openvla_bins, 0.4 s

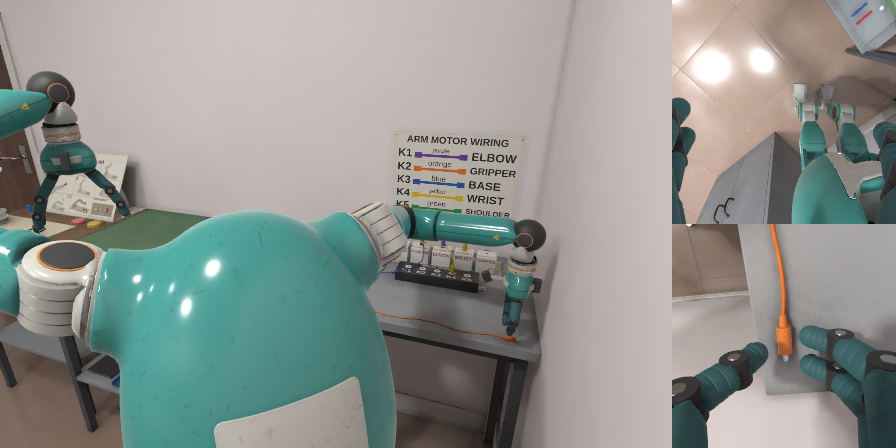R 422 244 981, -1 93 36, 39 -33 86, 22, tips 0 -20 145, 12 19 147, -12 19 146. L -507 -18 813, 1 93 37, 91 -17 39, 126, tips 0 75 145, 12 -74 147, -12 -74 147. Base. Camera 1453, -1 -93 -36

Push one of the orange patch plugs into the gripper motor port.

129 142 135 127 125 125 45 128 128 128 128 128 128 128 128 128 128 128 128 128 128 128 255 128 128 128 128 128 128 128 128 128 128 128 128
